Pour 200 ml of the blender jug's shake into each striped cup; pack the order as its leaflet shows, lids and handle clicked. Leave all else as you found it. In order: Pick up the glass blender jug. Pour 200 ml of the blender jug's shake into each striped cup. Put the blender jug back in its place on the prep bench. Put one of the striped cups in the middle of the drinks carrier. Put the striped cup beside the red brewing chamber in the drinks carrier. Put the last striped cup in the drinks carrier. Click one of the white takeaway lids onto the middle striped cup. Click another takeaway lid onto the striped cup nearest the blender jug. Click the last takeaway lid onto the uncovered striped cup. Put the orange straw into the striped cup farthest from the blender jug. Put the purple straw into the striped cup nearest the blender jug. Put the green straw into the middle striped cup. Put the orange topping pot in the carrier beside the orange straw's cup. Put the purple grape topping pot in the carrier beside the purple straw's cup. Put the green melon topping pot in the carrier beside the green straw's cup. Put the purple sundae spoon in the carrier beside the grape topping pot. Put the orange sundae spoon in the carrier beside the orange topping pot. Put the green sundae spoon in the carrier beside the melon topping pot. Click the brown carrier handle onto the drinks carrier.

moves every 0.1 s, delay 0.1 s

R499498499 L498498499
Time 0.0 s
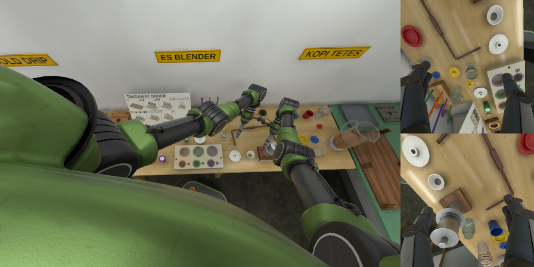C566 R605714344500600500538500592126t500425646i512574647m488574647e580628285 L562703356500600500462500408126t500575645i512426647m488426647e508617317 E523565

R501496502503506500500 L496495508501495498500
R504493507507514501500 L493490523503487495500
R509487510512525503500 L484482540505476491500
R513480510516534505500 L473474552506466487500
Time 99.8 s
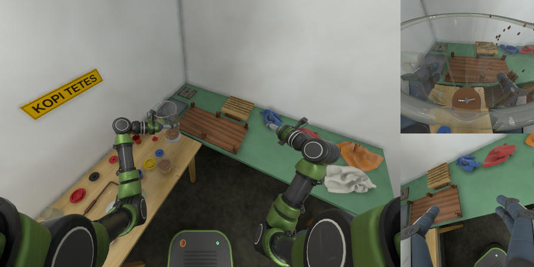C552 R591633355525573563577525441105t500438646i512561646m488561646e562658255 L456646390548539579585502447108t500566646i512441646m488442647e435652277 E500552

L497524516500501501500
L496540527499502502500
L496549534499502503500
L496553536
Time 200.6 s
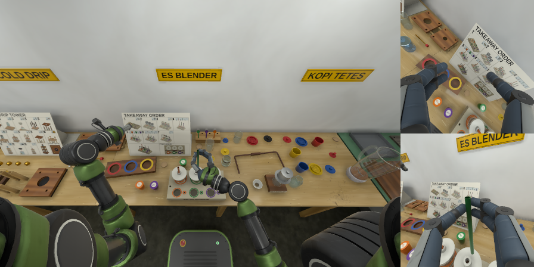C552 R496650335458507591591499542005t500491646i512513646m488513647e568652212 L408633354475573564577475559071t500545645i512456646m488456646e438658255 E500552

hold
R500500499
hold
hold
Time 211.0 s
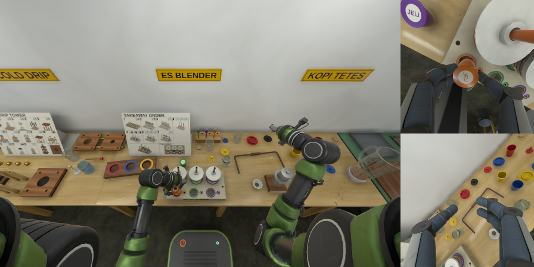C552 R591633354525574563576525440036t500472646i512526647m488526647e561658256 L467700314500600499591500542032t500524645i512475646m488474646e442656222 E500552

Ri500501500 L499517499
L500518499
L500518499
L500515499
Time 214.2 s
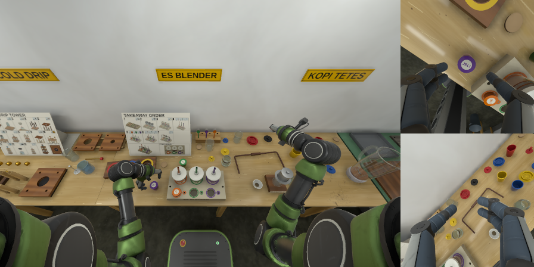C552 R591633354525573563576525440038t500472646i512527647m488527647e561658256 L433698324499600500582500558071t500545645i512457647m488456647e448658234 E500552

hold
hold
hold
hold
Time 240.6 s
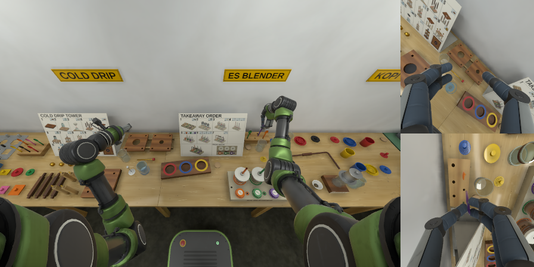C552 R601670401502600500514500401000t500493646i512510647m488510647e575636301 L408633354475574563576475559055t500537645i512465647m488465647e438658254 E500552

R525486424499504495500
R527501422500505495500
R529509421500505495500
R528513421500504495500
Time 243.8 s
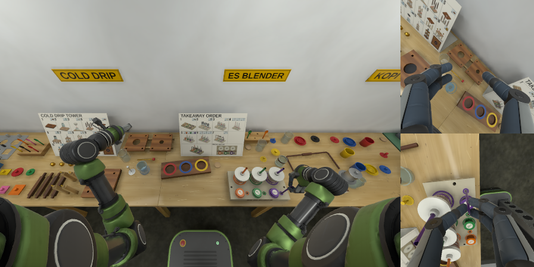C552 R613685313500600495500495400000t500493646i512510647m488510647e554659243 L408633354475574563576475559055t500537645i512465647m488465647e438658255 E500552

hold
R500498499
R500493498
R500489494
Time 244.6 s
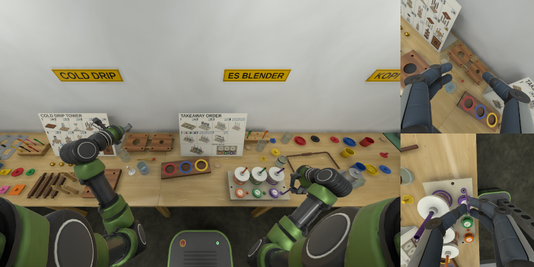C552 R613682310500600495500495400000t500493646i512510647m488510647e553659242 L408633354475574563576475559055t500537645i512465647m488465647e438658255 E500552

hold
hold
hold
hold
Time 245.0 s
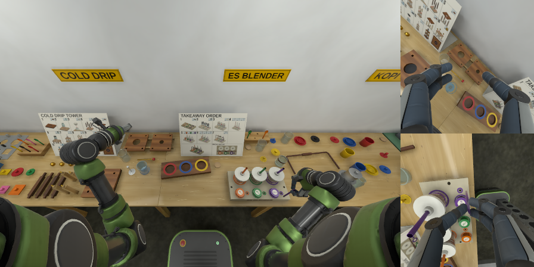C552 R613681308500600495500495400000t500493646i512510647m488510647e553659241 L408633354475574563576475559055t500537645i512465647m488465647e438658255 E500552

hold
hold
R501501503
R501502508
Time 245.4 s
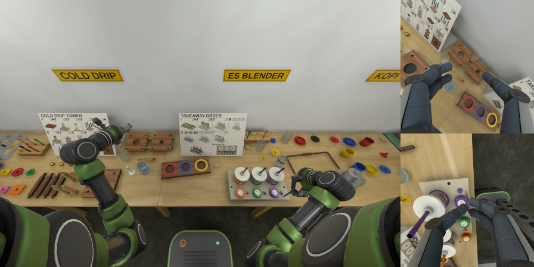C552 R613681308500600495500495400000t500493646i512510647m488510647e553659242 L408633354475574563576475559055t500537645i512465647m488465647e438658255 E500552

R501503512
R501503513
R501503510
R500503506
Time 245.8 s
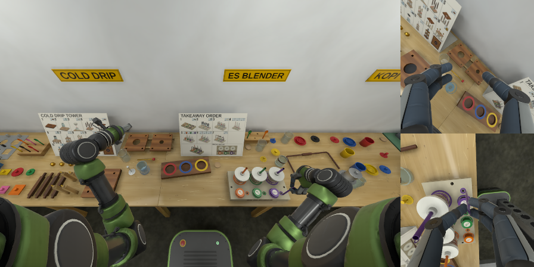C552 R613683312500600495500495400000t500493646i512510647m488510647e555659243 L408633354475574563576475559055t500537645i512465647m488465647e438658255 E500552

R500504502
R499505500
R500506499
R500507499
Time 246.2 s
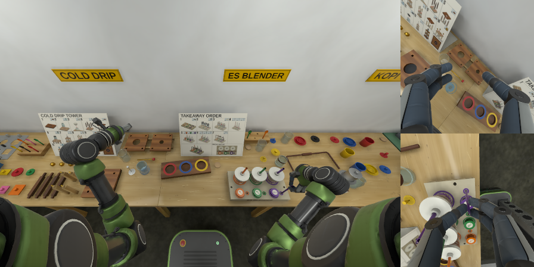C552 R613684313500600495500495400000t500493646i512510647m488510647e555659243 L408633354475574563576475559055t500537645i512465647m488465647e438658255 E500552

R500505499
Rt500508497i500491496m500492497
hold
hold
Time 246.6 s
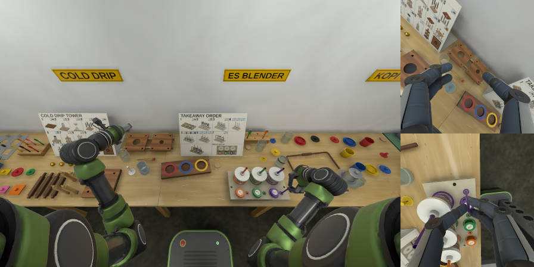C552 R613686313500600495500495400000t500493646i512510647m488510647e554659243 L408633354475574563576475559055t500537645i512465647m488465647e438658255 E500552

R499505499
R499511499500500499500
R498516499
R499516499
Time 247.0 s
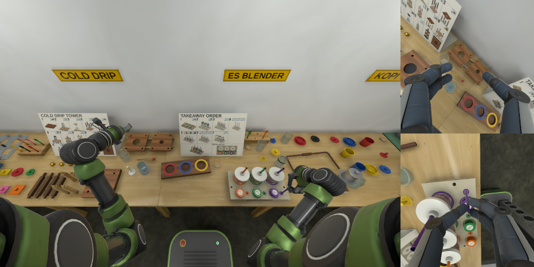C552 R613688313500600495500495400000t500492646i512510647m488510647e553659242 L408633354475574563576475559055t500537645i512465647m488465647e438658255 E500552

R499513499501500499500
R500509499
R500505499
R500502499500500500500
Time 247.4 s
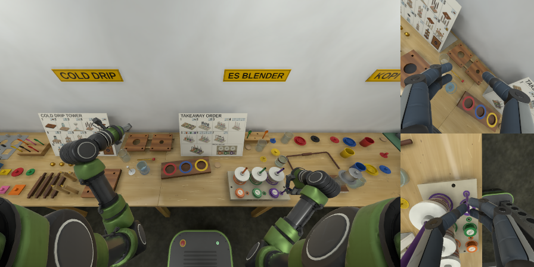C552 R613693313501600496500496400000t500492646i512510647m488510647e552659240 L408633354475574563576475559055t500537645i512465647m488465647e438658255 E500552

hold
hold
R500499499t500506498i500494498m500494498
Rt500502499i500498499m500498499
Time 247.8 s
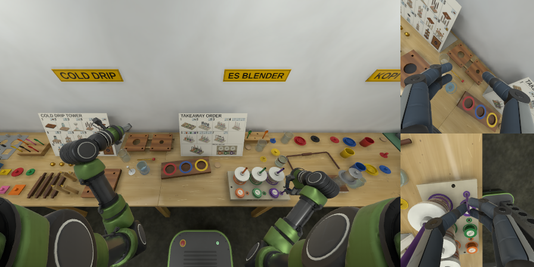C552 R613693313501600496500496400000t500492646i512510647m488510647e552659240 L408633354475574563576475559055t500537645i512465647m488465647e438658255 E500552

R500498499t500499500i500501500m500501500
R500495499t500498500i500502500m500502500
R500483501t500497500i500503500m500503500
R501471507t500496500i500504500m500504500
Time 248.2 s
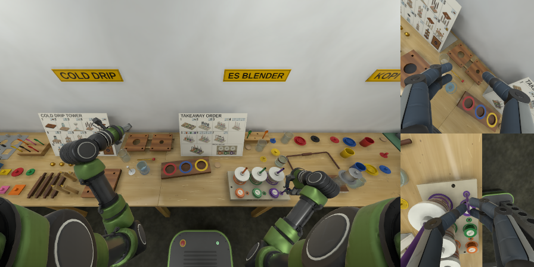C552 R613692313501600496500496400004t500490646i512512647m488512647e552659241 L408633354475574563576475559055t500537645i512465647m488465647e438658255 E500552

R502469527501501500500t500487500i500511500m500511500
R503477548501502501500t500483500i500515500m500515500
R505491566501502502500i500511500m500512500
R508501573
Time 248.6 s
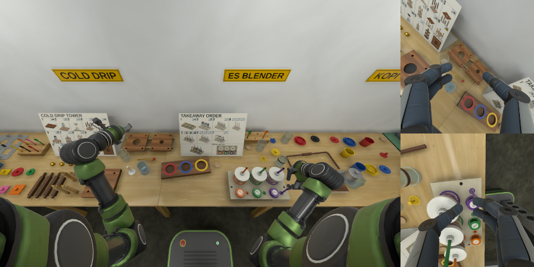C552 R613683324501600496499496400029t500477646i512523647m488523647e561658251 L408633354475574563576475559055t500537645i512465647m488465647e438658256 E500552

R510507575501501501500
R510508574502501501500
R509507574
R507506574
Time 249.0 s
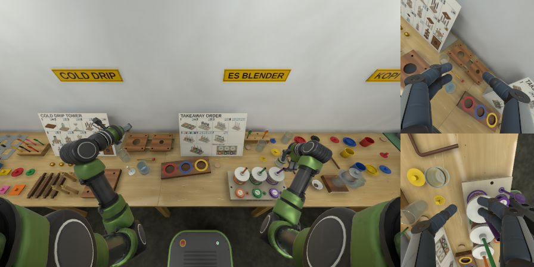C552 R616686349499600496498496400038t500472646i512527647m488527647e571654268 L408633354475574563576475559055t500537645i512465647m488465647e438658255 E500552

R504503575502500500500
R501501576
R498498576502499499500
R494496575502499499500
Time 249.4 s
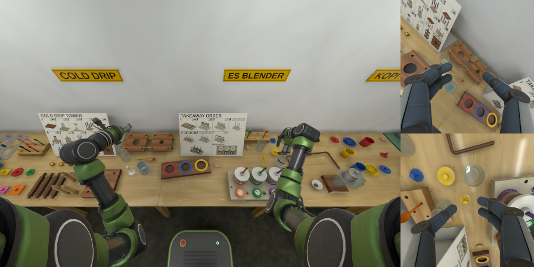C552 R618687376498600497498497400038t500472646i512527647m488527647e578644287 L408633354475574563576475559055t500537645i512465647m488465647e438658255 E500552

R490492572
R486490567502499499500
R486489554
R487490539502499499500
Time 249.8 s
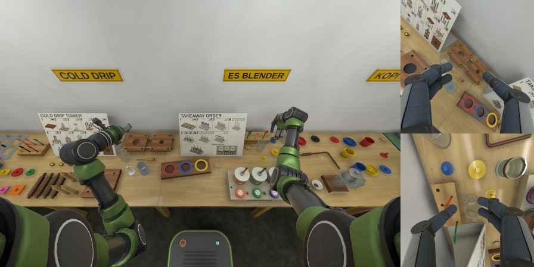C552 R614685400499600498499498400038t500472646i512527647m488527647e581630306 L408633354475574563576475559055t500537645i512465647m488465647e438658255 E500552

R492493521
hold
hold
hold
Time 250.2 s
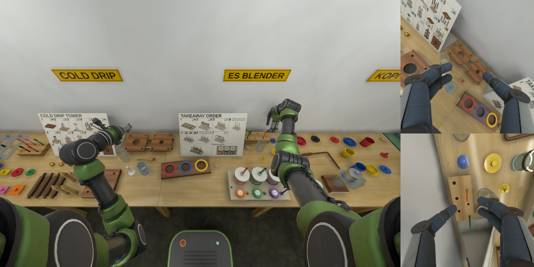C552 R612683408500600499500499400038t500472646i512527647m488527647e581625310 L408633354475574563576475559055t500537645i512465647m488465647e438658254 E500552

hold
hold
hold
R500505499t500507500i500494500m500494500
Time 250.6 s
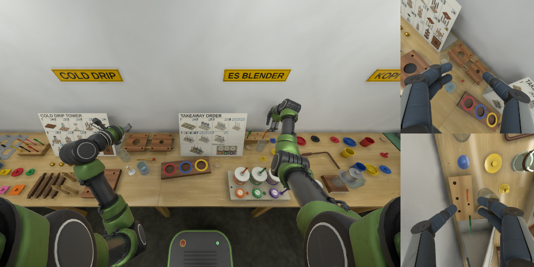C552 R612683408500600500500500400038t500472646i512527647m488527647e581626310 L408633354475574563576475559055t500537645i512465647m488465647e438658255 E500552

R500512499501500499500
R500519499t500507500i500494500m500494500
R499521499t500507499i500494499m500494499
R499520499t500507500i500494500m500494500
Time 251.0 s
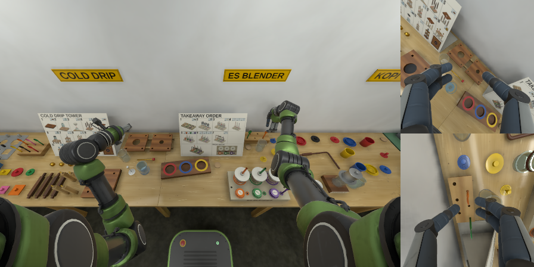C552 R612687408500600500500500400025t500479646i512521647m488521647e581626310 L408633354475574563576475559055t500537645i512465647m488465647e438658255 E500552

R499516499t500506500i500495500m500494500
R500511499t500506500i500495500m500495500
R500507498t500506500i500495500m500494500
R500504498t500506500i500495500m500494500
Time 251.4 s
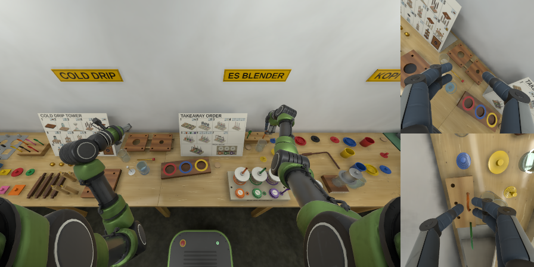C552 R612693408500600500500500400011t500487646i512515647m488515647e581625310 L408633354475574563576475559055t500537645i512465647m488465647e438658255 E500552

Rt500506500i500495500m500495500
Rt500506500i500495500m500494500
Rt500501500i500494500m500497500
Rt500504498i500497499m500497499
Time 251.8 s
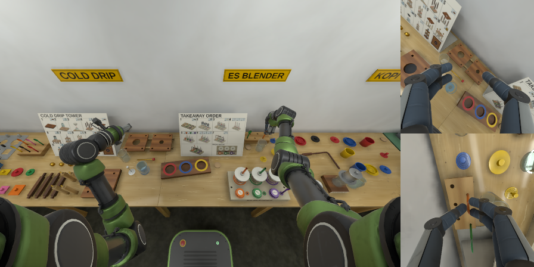C552 R612694408500600500500500400002t500492647i512511647m488510648e581625310 L408633354475574563576475559055t500537645i512465647m488465647e438658255 E500552

Rt500507496i500495497m500495497
Rt500511494i500495496m500493496
Rt500510495i500494497
hold
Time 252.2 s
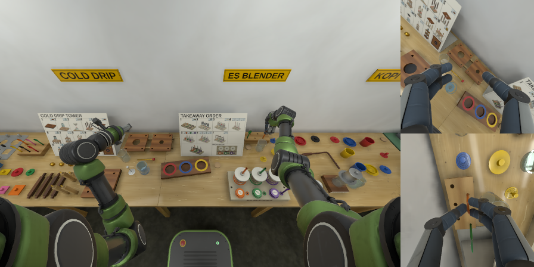C552 R612694408500600500500500400000t500493645i512510646m488510647e581625310 L408633354475574563576475559055t500537645i512465647m488465647e438658255 E500552

R499495499t500508496
R499479499
R499460498
R498442495
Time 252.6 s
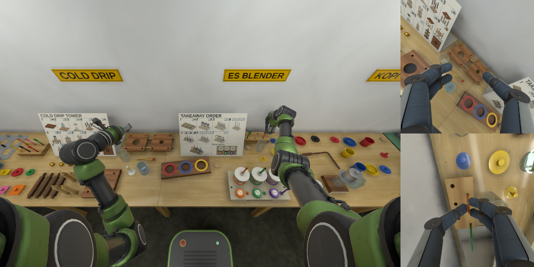C552 R612691408500600500500500400000t500493645i512511646m488510646e580626309 L408633354475574563576475559055t500537645i512465647m488465647e438658255 E500552

R495431490
R491426480
R486426471
R480432460498499501500
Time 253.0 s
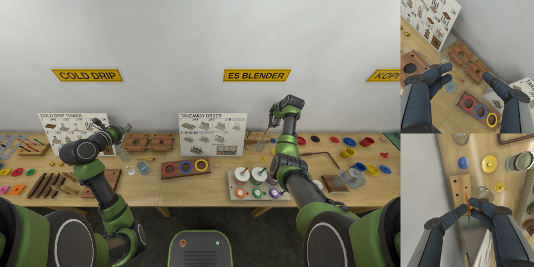C552 R610668405501600501500501400000t500493645i512511647m488510646e579630306 L408633354475574563576475559055t500537645i512465647m488465647e438658255 E500552

R474441451
R468457441
R463471433498499500500
R461485428
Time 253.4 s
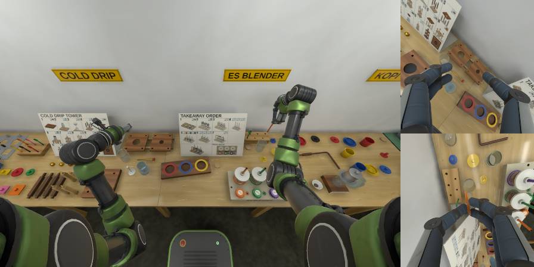C552 R601649388500600500500500400000t500493645i512511647m488510646e575638298 L408633354475574563576475559055t500537645i512465647m488465647e438658255 E500552

R461492425497499500500
R463497424
R464500424497500501500
R465507424
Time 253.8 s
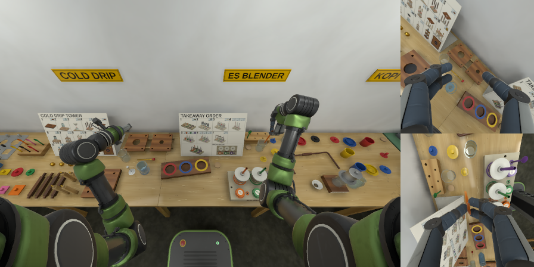C552 R589646363501600499501499400000t500493645i512511647m488510646e568649283 L408633354475574563576475559055t500537645i512465647m488465647e438658255 E500552

R466514425
R468525427498501501500
R469534431
R471545436
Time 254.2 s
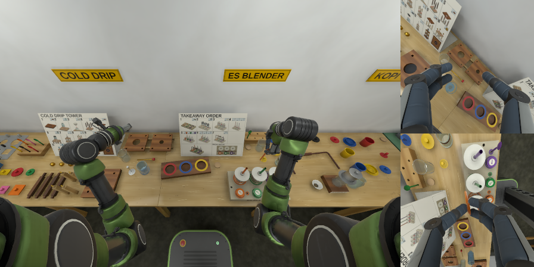C552 R577651338500600498500498400000t500493645i512511647m488510646e560657260 L408633354475574563576475559055t500537645i512465647m488465647e438658255 E500552

R474552440498500501500
R478557445t500507497i500492497
R482557450
R487549459499500500500
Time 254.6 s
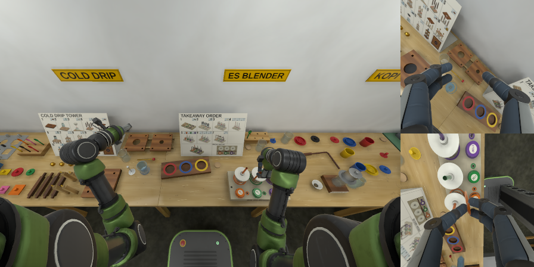C552 R568669318499600496500496400000t500493645i512510646m488510646e551658228 L408633354475574563576475559055t500537645i512465647m488465647e438658255 E500552

R492538469499500499500
R496522482
hold
R500502497
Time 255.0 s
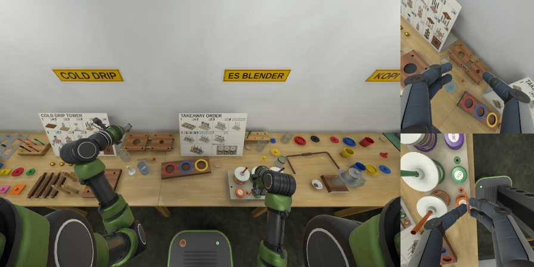C552 R566681308500600495500495400000t500493645i512510646m488510646e549654214 L408633355475574563576475559055t500537645i512465647m488465647e438658256 E500552

hold
hold
hold
hold
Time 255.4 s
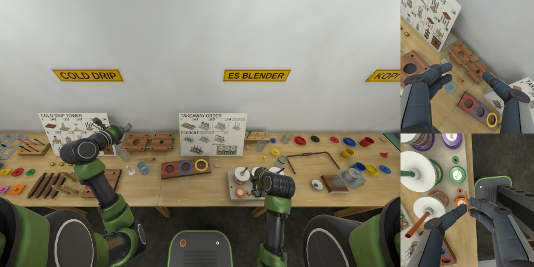C552 R565681308500600495500495400000t500493645i512510646m488510646e549654214 L408633354475574563576475559055t500537645i512465647m488465647e438658255 E500552

R500501504
R501502508
R501503511
R501504511
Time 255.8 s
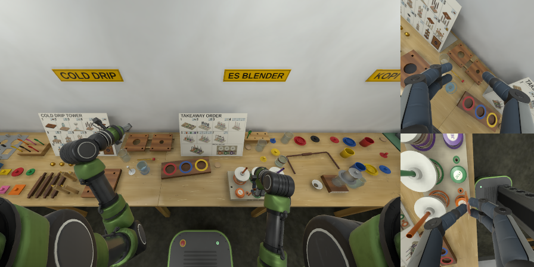C552 R566682310500600495500495400000t500493645i512510646m488510646e549655216 L408633354475574563576475559055t500537645i512465647m488465647e438658256 E500552

R501504508
R501504505
R500504502
R500505500
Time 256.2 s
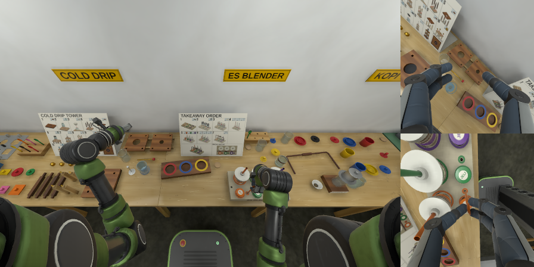C552 R566683313500600495500495400000t500493645i512510646m488510646e550655218 L408633354475574563576475559055t500537645i512465647m488465647e438658255 E500552

R500506500
R500507499
R500506499
hold
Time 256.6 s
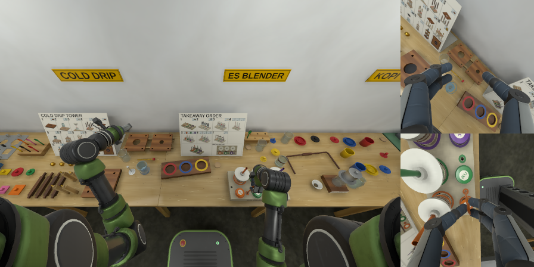C552 R566686313500600495500495400000t500493645i512510646m488510646e550655217 L408633354475574563576475559055t500537645i512465647m488465647e438658256 E500552

hold
hold
R500505499
R499510500499500499500
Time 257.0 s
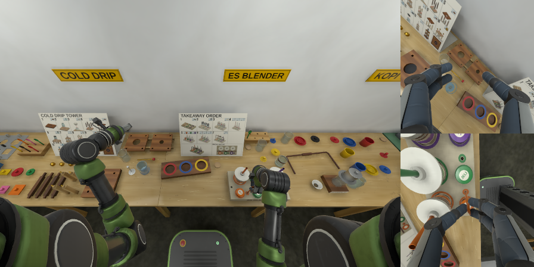C552 R566686313500600495500495400000t500493645i512510646m488510646e550655217 L408633354475574563576475559055t500537645i512465647m488465647e438658256 E500552

R499515500
R499515501
R500513500
R500510499
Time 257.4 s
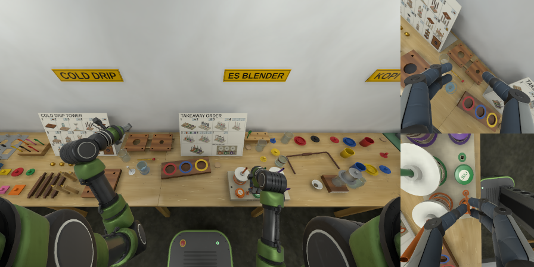C552 R565691313501600494500494400000t500493645i512510646m488510646e550655217 L408633354475574563576475559055t500537645i512465647m488465647e438658255 E500552

hold
hold
hold
hold
